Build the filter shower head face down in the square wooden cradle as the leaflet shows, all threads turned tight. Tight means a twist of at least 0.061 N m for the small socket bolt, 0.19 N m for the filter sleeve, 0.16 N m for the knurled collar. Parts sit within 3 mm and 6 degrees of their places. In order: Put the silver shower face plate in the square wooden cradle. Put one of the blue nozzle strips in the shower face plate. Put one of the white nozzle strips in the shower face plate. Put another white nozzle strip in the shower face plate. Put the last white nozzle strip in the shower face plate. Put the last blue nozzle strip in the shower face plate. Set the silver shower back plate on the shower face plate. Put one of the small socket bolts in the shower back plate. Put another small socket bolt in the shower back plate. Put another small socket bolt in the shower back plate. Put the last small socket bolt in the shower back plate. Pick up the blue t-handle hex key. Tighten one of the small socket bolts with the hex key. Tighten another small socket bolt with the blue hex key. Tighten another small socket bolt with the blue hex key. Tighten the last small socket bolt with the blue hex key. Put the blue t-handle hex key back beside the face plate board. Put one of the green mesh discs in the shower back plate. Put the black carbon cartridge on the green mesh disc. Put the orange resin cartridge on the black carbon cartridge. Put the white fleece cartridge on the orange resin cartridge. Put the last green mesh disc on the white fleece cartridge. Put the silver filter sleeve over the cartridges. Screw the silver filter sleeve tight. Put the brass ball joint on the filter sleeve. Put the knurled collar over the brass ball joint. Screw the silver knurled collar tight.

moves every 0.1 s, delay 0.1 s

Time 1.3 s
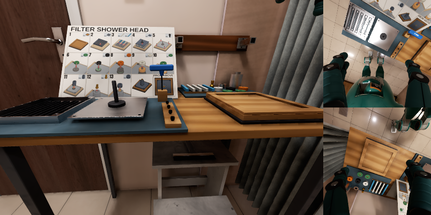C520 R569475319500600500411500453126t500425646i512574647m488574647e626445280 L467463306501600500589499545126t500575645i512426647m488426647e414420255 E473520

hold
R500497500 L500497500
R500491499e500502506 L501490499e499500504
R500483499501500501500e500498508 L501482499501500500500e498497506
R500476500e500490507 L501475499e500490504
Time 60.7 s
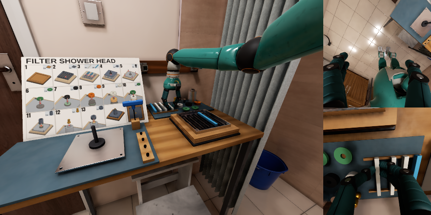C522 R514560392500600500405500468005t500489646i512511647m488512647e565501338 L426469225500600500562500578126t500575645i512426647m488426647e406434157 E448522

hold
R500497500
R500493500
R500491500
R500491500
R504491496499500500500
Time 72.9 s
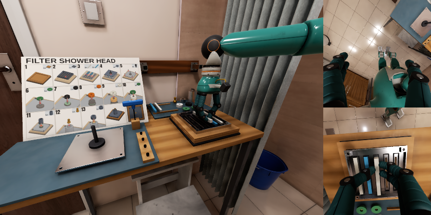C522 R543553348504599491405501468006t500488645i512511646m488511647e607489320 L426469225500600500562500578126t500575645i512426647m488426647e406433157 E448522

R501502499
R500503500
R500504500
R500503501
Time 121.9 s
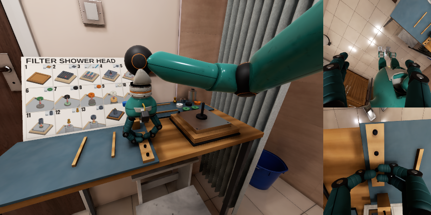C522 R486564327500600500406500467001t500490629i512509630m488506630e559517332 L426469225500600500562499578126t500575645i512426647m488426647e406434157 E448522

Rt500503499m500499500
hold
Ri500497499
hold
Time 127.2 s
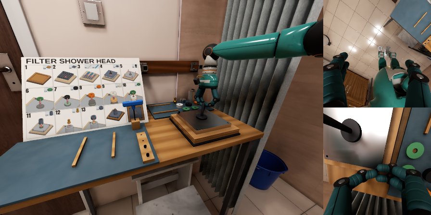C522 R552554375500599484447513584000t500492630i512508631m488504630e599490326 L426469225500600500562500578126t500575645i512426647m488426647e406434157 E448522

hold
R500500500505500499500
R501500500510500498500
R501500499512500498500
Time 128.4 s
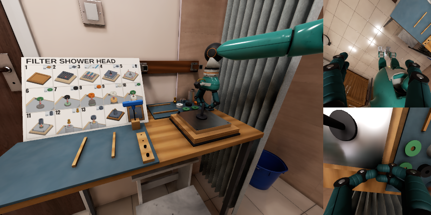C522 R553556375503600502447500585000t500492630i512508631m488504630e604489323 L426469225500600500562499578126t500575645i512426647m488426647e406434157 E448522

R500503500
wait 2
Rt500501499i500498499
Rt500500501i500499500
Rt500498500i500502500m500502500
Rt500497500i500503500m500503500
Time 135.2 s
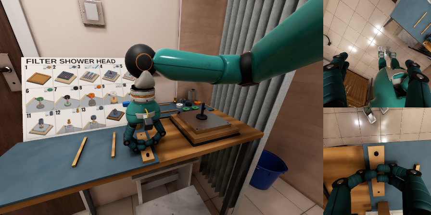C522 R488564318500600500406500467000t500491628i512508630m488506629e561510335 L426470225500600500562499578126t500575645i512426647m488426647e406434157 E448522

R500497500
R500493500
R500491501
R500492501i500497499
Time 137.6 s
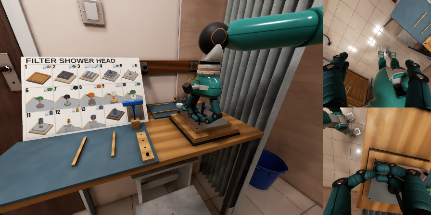C522 R532551333500600500445500583000t500491628i512507631m488504629e605483322 L426469225500600500562499578126t500575645i512426647m488426647e405434157 E448522

hold
R500501500
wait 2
R498502501504500503500
R497504502506500506500t500502500i500496498
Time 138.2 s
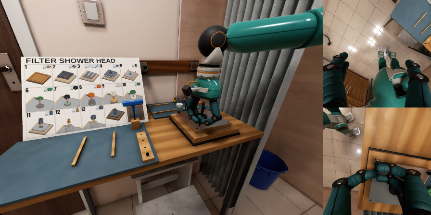C522 R532552333500600500445500584000t500491628i512507631m488504629e605484322 L426469225500600500562500578126t500575645i512426647m488426647e405433157 E448522

R498505501505500505500
R499505500
hold
hold
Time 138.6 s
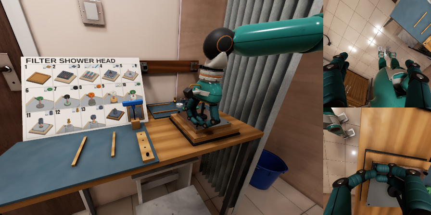C522 R531554334494600506446492583000t500491629i512507630m488504629e608486320 L426469225500600500562499578126t500575645i512426647m488426647e405433157 E448522

hold
hold
R500500500496500494500
R500500500493500490500
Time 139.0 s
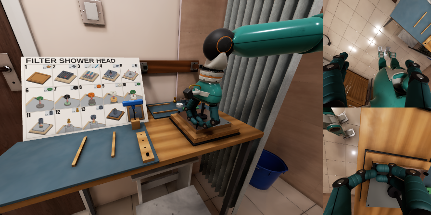C522 R531554334495600506445493583000t500491629i512507630m488504629e608486320 L426469225500600500562500578126t500575645i512426647m488426647e405433157 E448522

R499499501495500492500
R500500500
hold
hold
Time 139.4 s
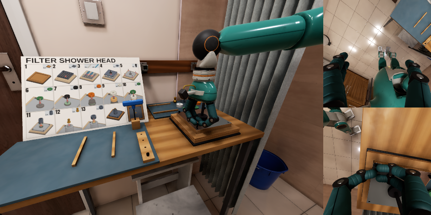C522 R531554334505600500445503584000t500491629i512507630m488504629e602483325 L426469225500600500562500578126t500575645i512426647m488426647e406433157 E448522

R501500500
R501501500
R501502499
R500502499
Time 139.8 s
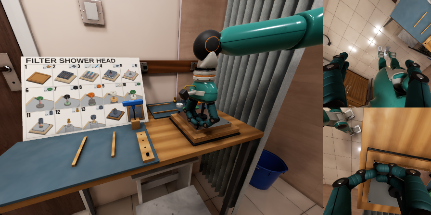C522 R532554334505600500445503584000t500491629i512507630m488504629e602483325 L426469225500600500562499578126t500575645i512426647m488426647e405433157 E448522

R500503500
R500504500
R500504500
R500504501
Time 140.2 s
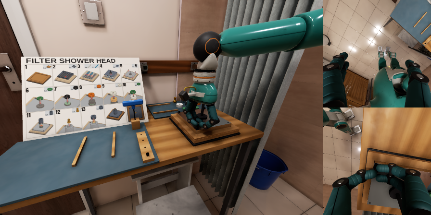C522 R532555333505600500445503584000t500491629i512506630m488504629e602484325 L426469225500600500562499578126t500575645i512426647m488426647e405434157 E448522

R501505501
R501505500
hold
hold
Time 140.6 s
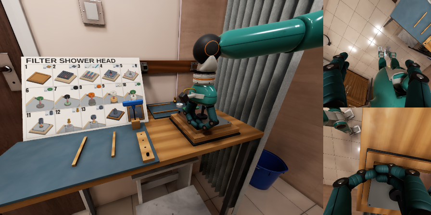C522 R532557333505600500445502584000t500492629i512505629m488504629e602485325 L426469225500600500562499578126t500575645i512426647m488426647e405434157 E448522

Rt500502499i500499501m500499500
hold
hold
Rt500500499i500501500m500501500
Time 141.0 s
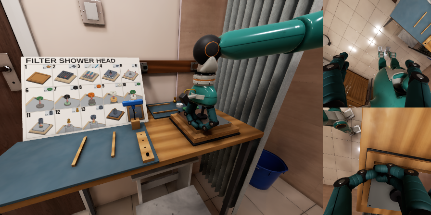C522 R532557333505600500445503584000t500493628i512504630m488504629e602485325 L426469225500600500562499578126t500575645i512426647m488426647e405433157 E448522

Rt500496501i500506501m500506501
Rt500492501i500510501m500510501
Rt500492501i500510501m500510501
hold
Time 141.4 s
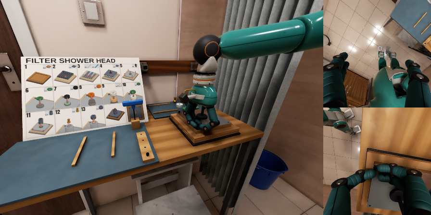C522 R532557333505600500445503584005t500488629i512510630m488510630e602485325 L426469225500600500562499578126t500575645i512426647m488426647e405433157 E448522

hold
hold
hold
hold
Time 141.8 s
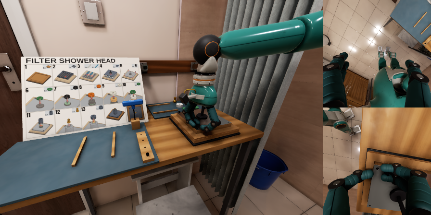C522 R532557333505600500445503584013t500484629i512515631m488515630e602485325 L426469225500600500562500578126t500575645i512426647m488426647e405433157 E448522

hold
hold
hold
hold
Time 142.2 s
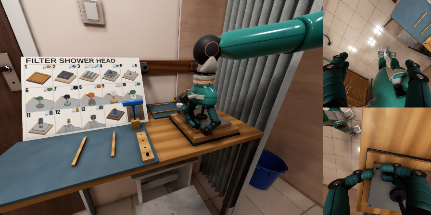C522 R532557333505600500445503584013t500484629i512515631m488515630e602485325 L426469225500600500562499578126t500575645i512426647m488426647e405433157 E448522

hold
hold
hold
hold
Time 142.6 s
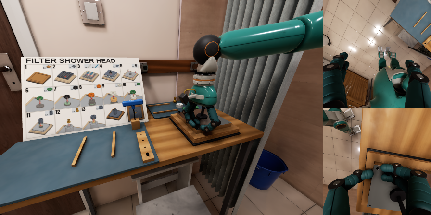C522 R532557333505600500445503584013t500484629i512515631m488515630e602485325 L426469225500600500562500578126t500575645i512426647m488426647e405433157 E448522

hold
hold
hold
hold
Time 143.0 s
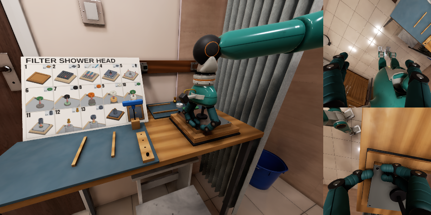C522 R532557333505600500445503584013t500484629i512515631m488515630e602485325 L426469225500600500562500578126t500575645i512426647m488426647e405433157 E448522

hold
hold
hold
hold
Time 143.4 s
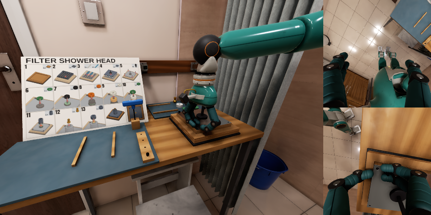C522 R532557333505600500445503584013t500484629i512515631m488515630e602485325 L426469225500600500562500578126t500575645i512426647m488426647e405433157 E448522

hold
hold
hold
hold
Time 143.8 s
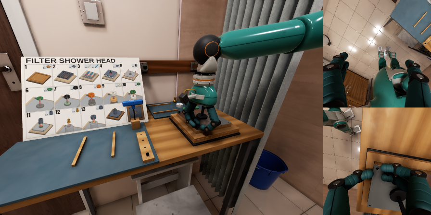C522 R532557333505600500445503584013t500484629i512515631m488515630e602485325 L426469225500600500562500578126t500575645i512426647m488426647e405433157 E448522

hold
hold
hold
hold
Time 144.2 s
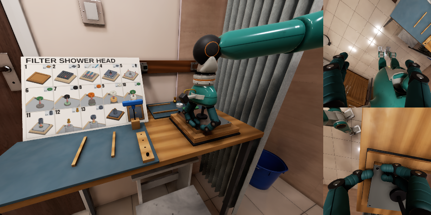C522 R532557333505600500445503584013t500484629i512515631m488515630e602485325 L426469225500600500562500578126t500575645i512426647m488426647e405433157 E448522

hold
hold
hold
hold
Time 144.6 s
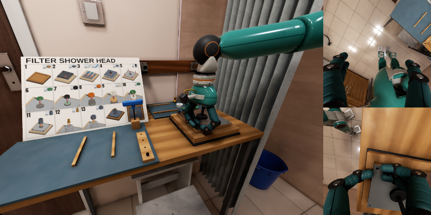C522 R532557333505600500445503584013t500484629i512515631m488515630e602485325 L426469225500600500562500578126t500575645i512426647m488426647e405433157 E448522

hold
hold
hold
hold
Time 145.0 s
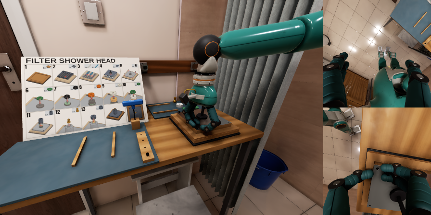C522 R532557333505600500445503584013t500484629i512515631m488515630e602485325 L426469225500600500562499578126t500575645i512426647m488426647e405433157 E448522

hold
hold
hold
hold
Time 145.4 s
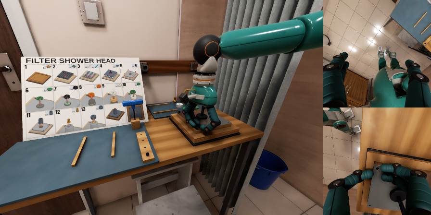C522 R532557333505600500445503584013t500484629i512515631m488515630e602485325 L426469225500600500562500578126t500575645i512426647m488426647e405433157 E448522

hold
hold
hold
hold
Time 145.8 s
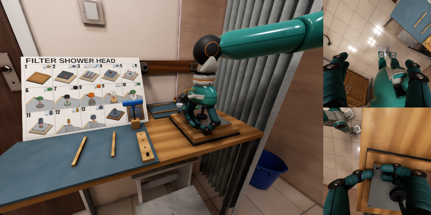C522 R532557333505600500445503584013t500484629i512515631m488515630e602485325 L426469225500600500562500578126t500575645i512426647m488426647e405433157 E448522

hold
hold
hold
hold
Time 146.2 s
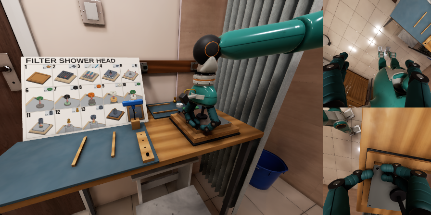C522 R532557333505600500445503584013t500484629i512515631m488515630e602485325 L426469225500600500562499578126t500575645i512426647m488426647e405433157 E448522

hold
hold
hold
hold
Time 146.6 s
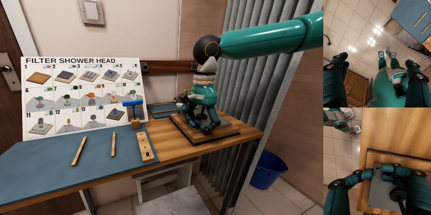C522 R532557333505600500445503584013t500484629i512515631m488515630e602485325 L426469225500600500562500578126t500575645i512426647m488426647e405433157 E448522

hold
hold
hold
hold
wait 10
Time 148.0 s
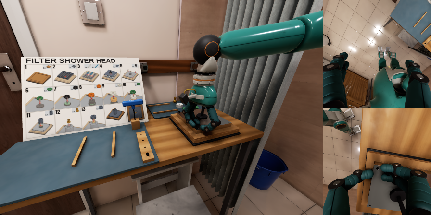C522 R532557333505600500445503584013t500484629i512515631m488515630e602485325 L426469225500600500562500578126t500575645i512426647m488426647e405433157 E448522

hold
hold
hold
hold
hold
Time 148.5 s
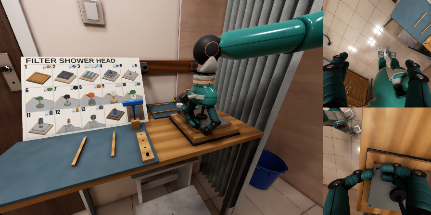C522 R532557333505600500445503584013t500484629i512515631m488515630e602485325 L426469225500600500562500578126t500575645i512426647m488426647e405433157 E448522

hold
hold
hold
hold
hold
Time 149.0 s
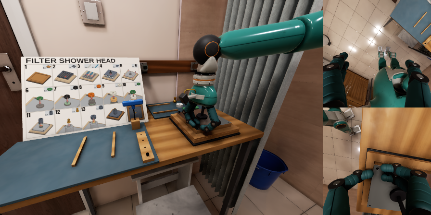C522 R532557333505600500445503584013t500484629i512515631m488515630e602485325 L426469225500600500562500578126t500575645i512426647m488426647e405433157 E448522

hold
hold
hold
hold
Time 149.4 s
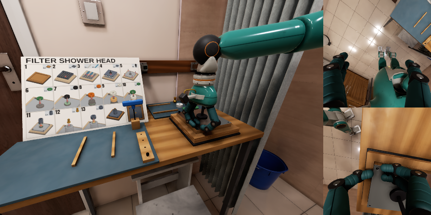C522 R532557333505600500445503584013t500484629i512515631m488515630e602485325 L426469225500600500562500578126t500575645i512426647m488426647e405433157 E448522

hold
hold
hold
hold
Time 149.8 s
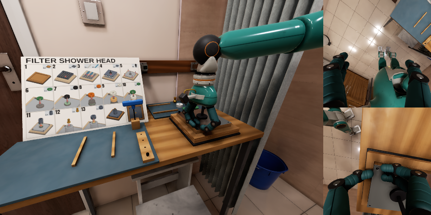C522 R532557333505600500445503584013t500484629i512515631m488515630e602485325 L426469225500600500562500578126t500575645i512426647m488426647e405433157 E448522

R500499500
R500498500
R500498500
R500498500
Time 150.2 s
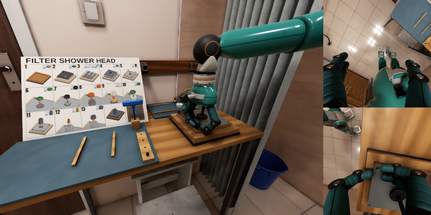C522 R532557333505600500445503584013t500484629i512515631m488515630e602485325 L426469225500600500562500578126t500575645i512426647m488426647e405433157 E448522

R500497501
hold
R500499500
hold
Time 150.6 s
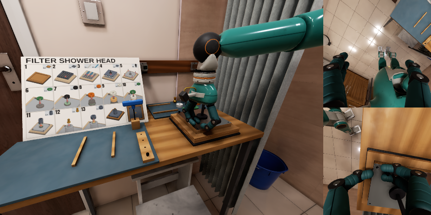C522 R532556334505600500445503584014t500484629i512515631m488515630e602484325 L426469225500600500562499578126t500575645i512426647m488426647e405433157 E448522

hold
hold
hold
hold
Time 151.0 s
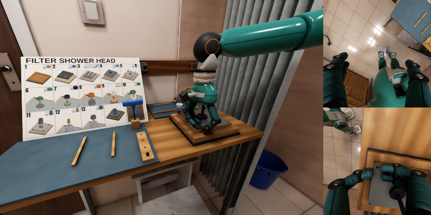C522 R532556333505600500445503584014t500484629i512515631m488515630e602484325 L426469225500600500562500578126t500575645i512426647m488426647e405433157 E448522

hold
hold
hold
hold
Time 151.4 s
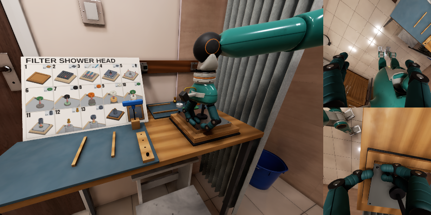C522 R532556333505600500445503584014t500484629i512515631m488515630e602484325 L426469225500600500562499578126t500575645i512426647m488426647e405433157 E448522

hold
hold
hold
hold
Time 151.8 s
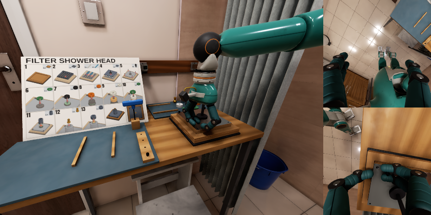C522 R532556333505600500445503584014t500484629i512515631m488515630e602484325 L426469225500600500562500578126t500575645i512426647m488426647e405433157 E448522

hold
hold
hold
hold
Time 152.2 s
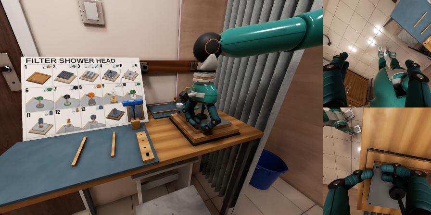C522 R532556333505600500445503584014t500484629i512515631m488515630e602484325 L426469225500600500562500578126t500575645i512426647m488426647e405433157 E448522

hold
hold
hold
hold
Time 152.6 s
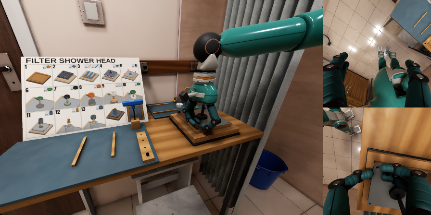C522 R532556333505600500445503584014t500484629i512515631m488515630e602484325 L426469225500600500562500578126t500575645i512426647m488426647e405433157 E448522

hold
hold
hold
hold
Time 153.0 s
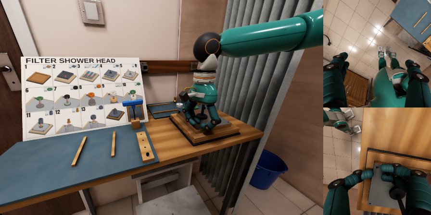C522 R532556333505600500445503584014t500484629i512515631m488515630e602484325 L426469225500600500562500578126t500575645i512426647m488426647e405433157 E448522

hold
hold
hold
hold
